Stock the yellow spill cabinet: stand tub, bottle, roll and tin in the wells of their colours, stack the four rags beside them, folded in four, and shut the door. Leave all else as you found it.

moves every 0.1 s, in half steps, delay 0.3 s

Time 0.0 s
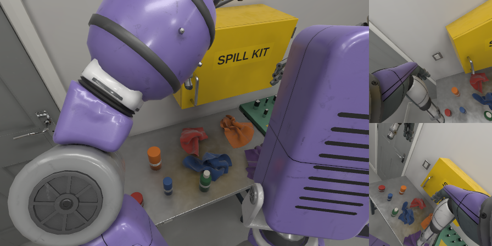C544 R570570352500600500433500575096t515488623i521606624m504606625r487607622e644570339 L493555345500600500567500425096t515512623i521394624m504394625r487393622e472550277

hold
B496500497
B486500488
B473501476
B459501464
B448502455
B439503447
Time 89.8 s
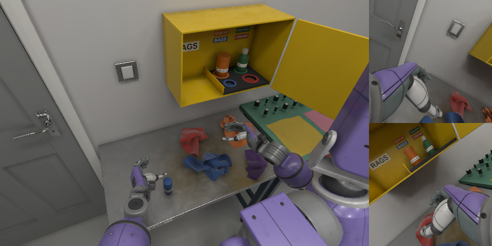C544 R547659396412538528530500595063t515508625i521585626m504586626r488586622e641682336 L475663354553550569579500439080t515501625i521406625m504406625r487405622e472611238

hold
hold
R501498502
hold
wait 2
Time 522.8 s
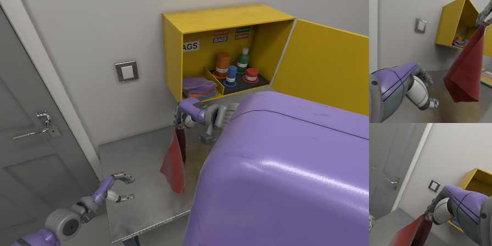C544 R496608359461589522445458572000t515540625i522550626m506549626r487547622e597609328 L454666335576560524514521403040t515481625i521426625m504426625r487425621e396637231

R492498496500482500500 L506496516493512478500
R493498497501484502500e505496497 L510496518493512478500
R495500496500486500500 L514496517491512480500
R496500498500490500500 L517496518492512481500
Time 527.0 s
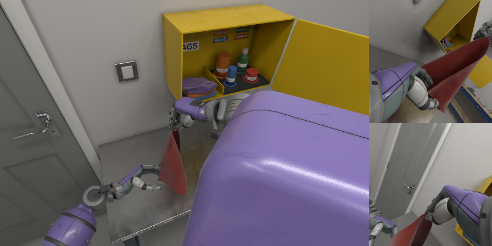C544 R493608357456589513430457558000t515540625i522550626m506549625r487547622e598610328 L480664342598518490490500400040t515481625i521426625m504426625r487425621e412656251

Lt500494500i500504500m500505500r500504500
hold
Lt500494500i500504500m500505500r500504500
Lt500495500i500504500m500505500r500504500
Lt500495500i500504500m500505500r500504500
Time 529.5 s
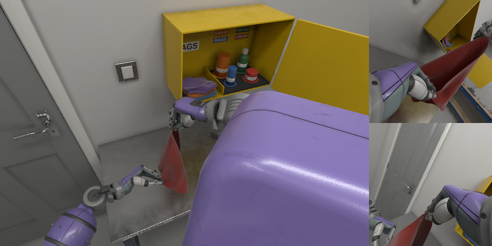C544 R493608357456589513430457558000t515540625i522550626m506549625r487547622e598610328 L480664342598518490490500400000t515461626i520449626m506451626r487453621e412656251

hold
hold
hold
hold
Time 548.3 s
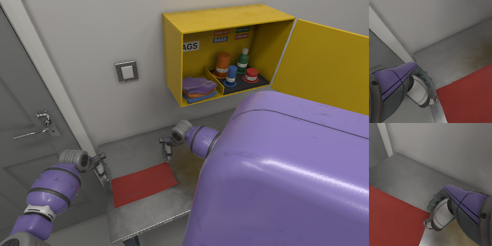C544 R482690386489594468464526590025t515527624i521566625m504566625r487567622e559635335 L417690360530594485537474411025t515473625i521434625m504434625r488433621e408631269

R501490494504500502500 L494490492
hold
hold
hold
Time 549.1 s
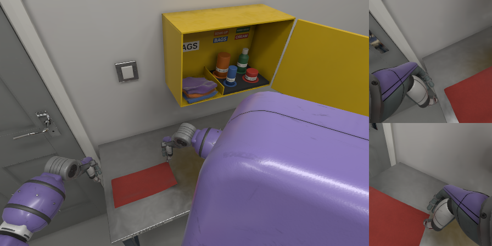C544 R483684382485596477463516591025t515527624i521566625m504566625r487567622e566634335 L413684356526596495538485409025t515473625i521434625m504434625r488433621e403630261

R462514465512466499500t500483500i500517500m500517500r500517500 L496496483510500501500r500489500
R464514464512464499500m500511500 L496496483510500501500
R463514467512464499500 L496496483508500502500
R463514467512466499500t500498500 L496496483507500500500
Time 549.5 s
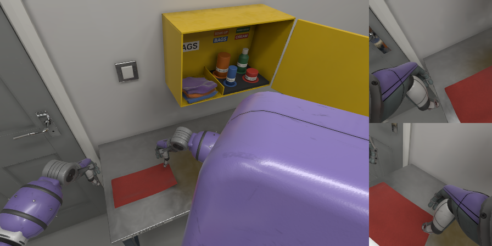C544 R476687377490598482444510582056t515512624i521583625m504583625r487583622e563635334 L412684354526597500538489408052t515486625i521420626m504420626r488420621e400630257

R463514467510466501500 L497496485507500500500
R462512465510466501500 L497498485507500500500
R463514467512466499500e478500500 L499498484510500501500
R465514466512466499500 L498496482510500501500
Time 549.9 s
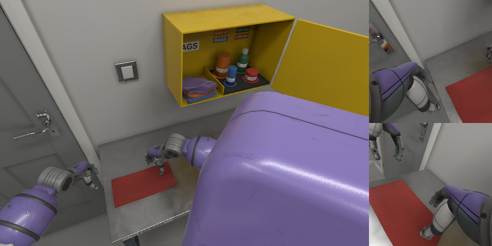C544 R469690370495599488425504566068t515505624i521588625m504588625r487589622e560637334 L412683351525597505538495408056t515489625i521418626m504418626r488417621e398631251

R468514471509470499500 L496496483508500502500
R473518475509474499500 L497496485507500500500
R478522481507480500500 L497496485508500502500
R486526486504486499500 L497498485508500502500
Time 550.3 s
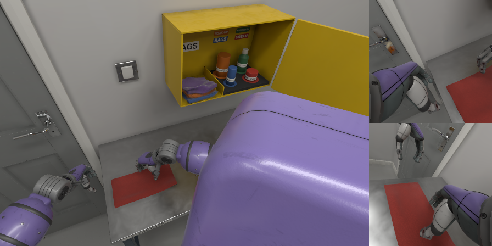C544 R461693364498600495412500547068t515505624i521588625m504588625r487589622e555638334 L411682348525596511538501407056t515489625i521418626m504418626r488417621e396631245

R492528491503492501500 L496498483508500502500
R498526497 L497496485509500499500
R500524500 L497496485509500499500
R500520500 L497498485507500500500
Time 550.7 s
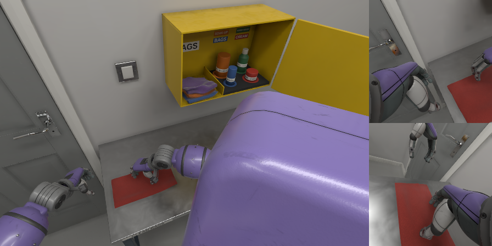C544 R458697361498600498407499537068t515505624i521588625m504588625r487589622e552640333 L410681345524596517538507408056t515489625i521418626m504418626r488417621e395631240

R500518500 L497496485508500502500
R500512500 L498498489
hold
R500502500
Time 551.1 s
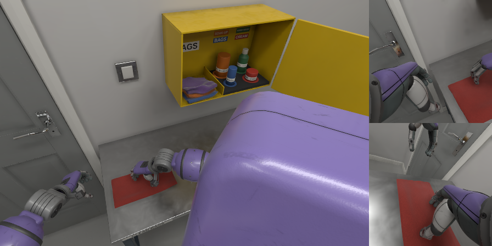C544 R458702361498600498407499537068t515505624i521588625m504588625r487589622e552642332 L410681342523594523538513408056t515489625i521418626m504418626r488417621e394631235

hold
R500502500499502498500
R502502499499512498500
R504502499500524500500m501501501
R508502497500532500500
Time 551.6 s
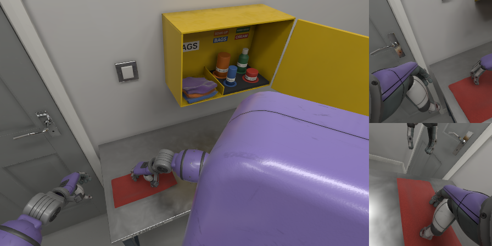C544 R458702361498600498407499537068t515505624i521588625m504588625r487589622e552642332 L410681341523594524538514408056t515489625i521418626m504418626r488417621e394630234

R508502497500534500500
R506504498499534498500
R507502500500534500500m499499500e498506497
R507502500500534500500
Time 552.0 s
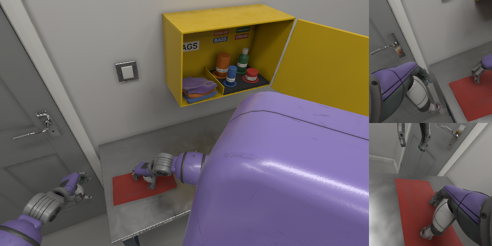C544 R459702360498600499416499555069t515505624i521588625m505590626r487589622e553644331 L410681341523594524538514408056t515489625i521418626m504418626r488417621e394630234

R507504500499534498500
R505504497499534498500m500499500
R505502497499534498500
R508502497500532500500
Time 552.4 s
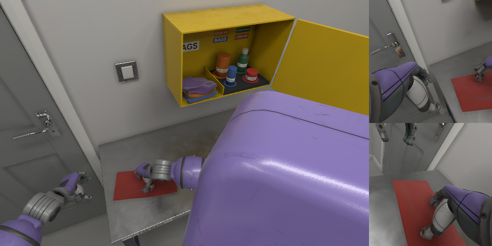C544 R460702360497600499431499573069t515505624i521588625m504589625r487589622e552646330 L410681342523594524538514408056t515489625i521418626m504418626r488417621e394630234

R509502499500532500500m499499500
R506502498499534498500
R504502499499534498500
R506502498499534498500m500499500 L500500500
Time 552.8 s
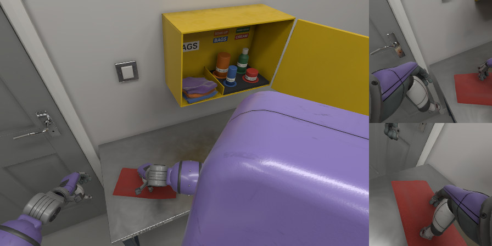C544 R461702360497600500450498586068t515505624i521588625m504589625r487589622e551649328 L410681341523594524538514408056t515489625i521418626m504418626r488417621e394630234

R506502498500532500500
R506502498500534500500e478504493
R506502498500534500500
R506502498499534498500
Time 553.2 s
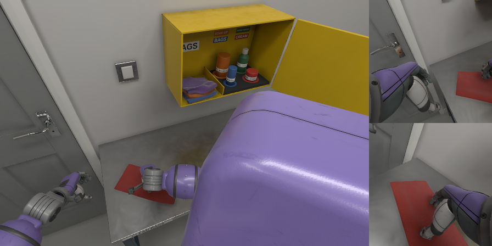C544 R462702360497600500469499595068t515505624i521588625m504588625r487589622e547651326 L410681341523594524538514408056t515489625i521418626m504418626r488417621e394630234

R505502497499532498500
R506502498499532498500
R506502498500532500500
R506502498500532500500m500501500
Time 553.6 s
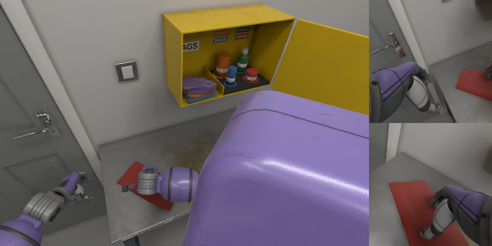C544 R464702359497600501495499600068t515505624i521588625m504588625r487589622e542652324 L410681341523594524538514408056t515489625i521418626m504418626r488417621e394630234

R503502498499532498500
R504502499499534498500e470498491
R506502498500534500500m500500501
R506502498500532500500m500500501
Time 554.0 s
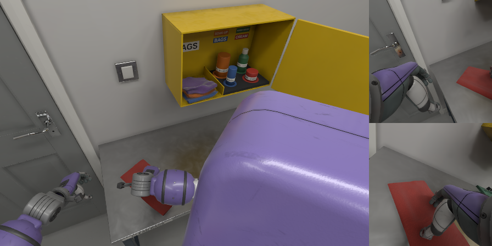C544 R465702359498600501518499598068t515505624i521588625m504588625r487589622e537653322 L410681341523594524538514408056t515489625i521418626m504418626r488417621e394630234

R506502498500530500500
R502502499499520498500
hold
hold
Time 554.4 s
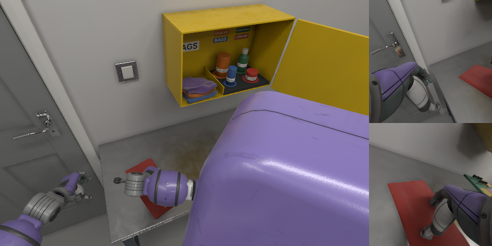C544 R466702359498600502538499593068t515505624i521588625m504588625r487589622e533653321 L410681341523594524538514408056t515489625i521418626m504418626r488417621e394630234

hold
hold
R500490500 L517504503
R500480500 L532508508498500501500
R501472502499496503500 L543510510496498501500e506508523
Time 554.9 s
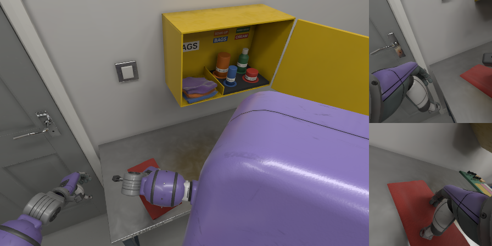C544 R466702358499600502543499590068t515505624i521588625m504589625r487589622e530653319 L410681341523594524538514408056t515489625i521418626m504418626r488417621e394630234

R504476502499490503500 L543510510496498501500
R507482503501484504500 L543510510496498501500
R508488504501480504500 L539510508
R507494503499486503500 L525504505
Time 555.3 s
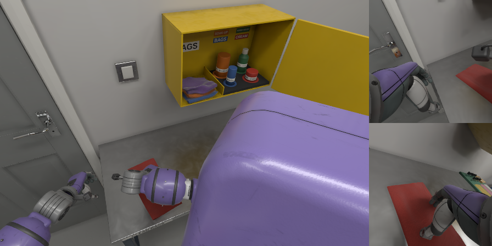C544 R466698358498600502541499591068t515505624i521588625m504588626r487589622e532652321 L417682343523595522539512409056t515489625i521418626m504418626r488417621e395632238

L508502502
R499500498500498500500
hold
hold
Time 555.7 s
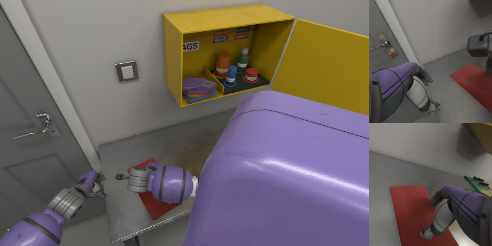C544 R468696359496600501532500595068t515505624i521588625m504588626r487589622e536652323 L422683344522595521539511409056t515489625i521418626m504418626r488417621e396634240

R506500506499486503500t500503500i500497500m500497500r500498500 L517504503498500501500t500501500i500499500m500499500r500499500
R512500507500472507500t500504500i500498500m500499499r500495500e547496516 L532508508497498502500
R517502508500466507500t501518499i500490500m500495499 L543510510497498502500i500499500
R516500506501464509500t500503500i500497500m500497500 L543510510496498501500
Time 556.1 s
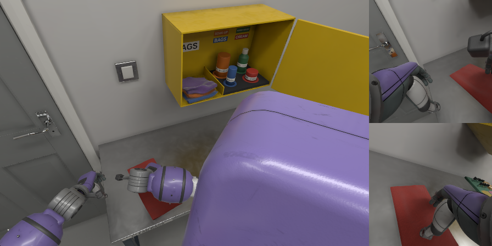C544 R467696359495600501528500596067t515506624i521588625m504588626r487589622e538653323 L423684344522595521539511409056t515489625i521418626m504418626r487417621e396634241

R515500504500464507500t500512499i500492500m500495500 L540512509
R513498505500464507500t499494500i500502500m500499500 L540510509497500502500
R513500508500464507500t500495500 L540510509
R514502507501464509500 L540512509498498501500
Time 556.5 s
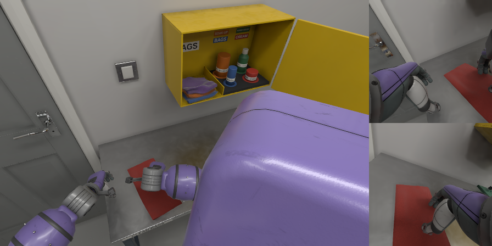C544 R471696360490599500504500600052t515515624i521581625m504583625r487584622e550652326 L432686346521596518540509409057t515489625i521417626m504417626r487417621e399638246

R514500507501464509500 L540514509497498499500e515510526
R514500507500464507500 L539514508
R514500507500464507500 L537514509498500501500
R514502507498464508500e548482506 L539518508
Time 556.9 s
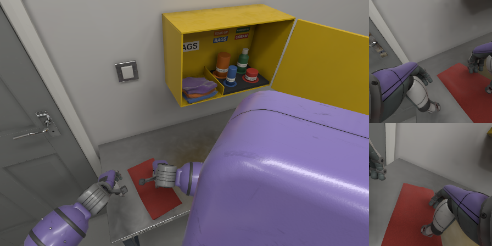C544 R473696362485599497478499597057t515511624i521583625m504583625r487584622e561651327 L440689348521596517541507409057t515489625i521417626m504417626r487416621e402641251

R514500507498464508500 L540516509498500501500
R516500509500464507500 L538516510498498501500
R514500507501464509500 L538514510
R514500507500468507500 L539516508
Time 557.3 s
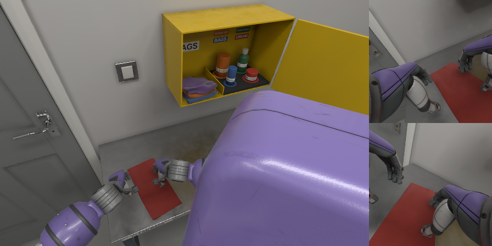C544 R476696363481598493454498589058t515511624i521583625m504583625r487584622e571648328 L448692349520597516541506409057t515489625i521417626m504417626r487416621e406644256

R509498506499480506500 L539516508498500501500
R504500502499492503500 L536516507e521508524
R500510500 L523518506
R500518500 L509520503
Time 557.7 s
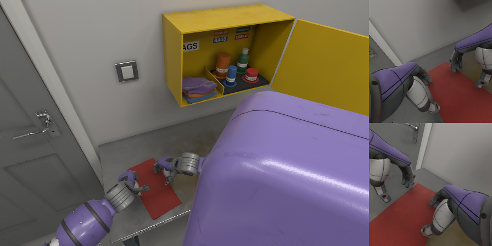C544 R478696364479597489436495577058t515511624i521583625m504583625r487584622e576645328 L456695351519597515542506409057t515489625i521417626m504417626r487416621e411648260

R499520498 L500522500
R500518500 L500518500
R500516500 L500516500
R500514500 L500514500
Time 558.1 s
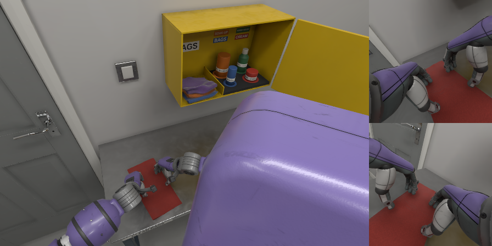C544 R478699364478597489436495576058t515511624i521583625m504583625r487584622e576646327 L459699352519597515541506409057t515489625i521417626m504417626r487416621e413649262

R499512498 L500514500
R500512500 L500510500
L500506500
hold
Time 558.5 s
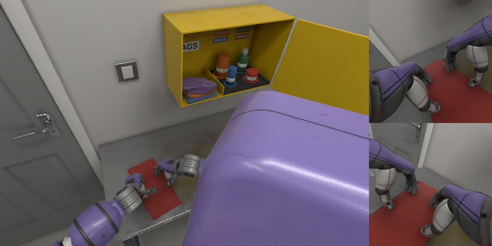C544 R478701364478597489436495576058t515511624i521583625m504583625r487584622e576647327 L459702352519597515541505409057t515489625i521417626m504417626r487416621e414651262

hold
Rt499504500i500497500m500498500r500497500 Lt500498500i500503500m500503500r500503500
Rt499506500i500495500m500495500r500495500 Lt500495500i500505500m500505500r500505500
Lm500505500r500505500
Ri500495500m500495500r500495500 Li500505500m500505500r500505500
Rt500504500i500495500m500496500r500495500 Lt500496500i500505500m500506500r500505500
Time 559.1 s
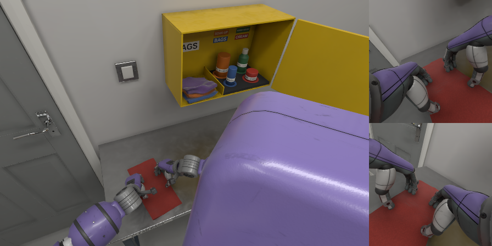C544 R478702364478597489436495576056t515511624i521582625m504582625r487583622e575647327 L459702352519597514541505409056t515489624i521419626m504418626r488418621e414651262

Ri500495500m500496500r500495500 Lt499496500i500505500r500505500
Rt499504500i500495500m500496500r500495500 Lt499496500i500505500m500506500r500505500
Rt499504500i500495500m500496500r500494500 Lt499495500i500506500m500506500r500505500
Rt499504500i500495500m500496500r500494500 Lt499495500i500506500m500506500r500505500
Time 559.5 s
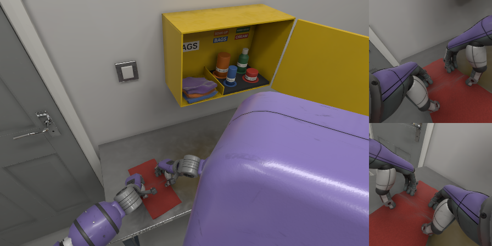C544 R478702364478597489436494576045t516516624i521575625m504577625r487577622e575648327 L459702352519597514541505409045t516485624i521425626m504425626r488424621e414651262

Rt500504500i500495500m500496500r500494500 Lt499495500i500506500m500506500r500505500
Rt500504500i500495500m500496500r500494500 Lt499495500i500506500m500506500r500505500
Rt500504500i500495500m500496500r500494500 Lt500495500i500506500m500506500r500505500
Rt499504500i500494500m500496500r500494500 Lt500494500i500506500m500506500r500505500
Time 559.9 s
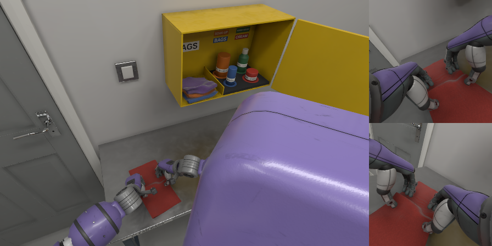C544 R478702364478597489436494576036t515520624i521569625m504572625r487571622e575648327 L459702352519597515541505409034t515481625i521432626m504432626r488431621e414651262

Rt499504500i500494500m500496500r500494500 Lt500494500i500506500m500506500r500505500
Rt499504500i500494500m500496500r500494500 Lt500494500i500506500m500506500r500505500
Rt500504500i500494500m500496501r500494500 Lt499494500i500506500m500506500r500505500
Rt500504500i500494500m500496501r500494500 Lt499494500i500506500m500506500r500505500
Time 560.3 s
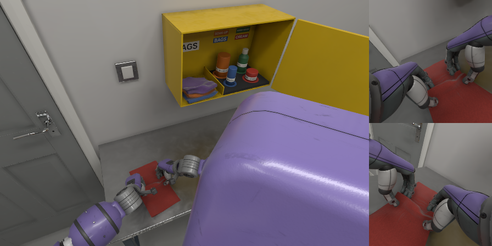C544 R478702364478597489435494576026t516524624i521563626m504567625r488564622e575648327 L459702352519597515541506409021t516475625i521439626m504439626r488437621e414651262

Rt500505500i500494500m500496501r500494499 Lt500494500i500507500m500506500r500505500
Rt500505500i500494500m499495500r500494499 Lt500493500i500507499m500506500r500505500
Rt499506500i500493499m499495500r500494499 Lt500492499i500507498m500501499r500505500
Rt499506500i500493499m500494500r500495500 Lt500494499i499503499m500503499r500506500
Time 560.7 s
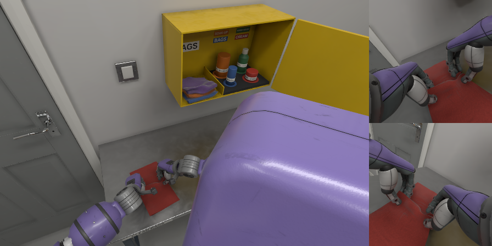C544 R478702364478597489435494576016t516528624i521556626m505562625r488558622e575648327 L459702352519597515541506409010t515470625i521446626m504445626r488443622e414651262

Rt499507499m500499499r500496500 Lt501479493i498512496m500508497r500506500
Rt499505499i500498499m500499499r500496500 Lt503465485i497520491m500512495r500505500
Rt501519494i499490496m500495498r500497500 Lt505458477i497526487m501514492
Rt503532487i498481492m500491497
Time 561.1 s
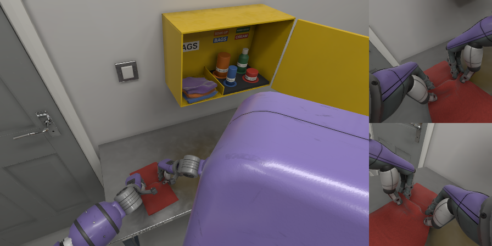C544 R478701364478597489435494576008t516530625i521550625m504558626r488551621e575648327 L459702352519597515541506409006t516468626i521448626m504446626r487449622e414651262

Rt504541478i497475487m501488495 Lt505459478m502513493
Rr500499500 Li497525487
Rt505540478i497474486m501490495 Lt505459478
hold
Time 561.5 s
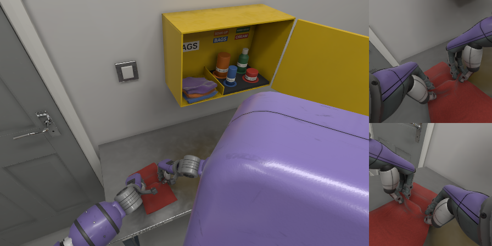C544 R478702364478597489436494576003t516535625i521550626m504555624r488548622e575648327 L459702352519597515541506409000t516464625i521450626m502450625r487453622e414651262

hold
hold
R503498501 L499500498
R503492501503500501500 L499492498
R501486502 L497484499501500502500
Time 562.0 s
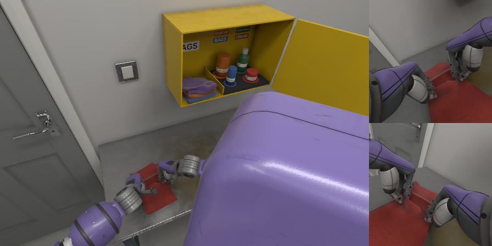C544 R478702364478597489436494576001t517536624i522551626m505553624r488547622e575648327 L459702352519597515541506409000t517464625i521450626m509449626r487453622e414651262

R500480500503500501500t504539479 L498480501
R500476500503500501500 L500478500504500502500
R500478500504500502500 L500478500504500502500
R502476499505500504500m500491496 L500474500505500504500
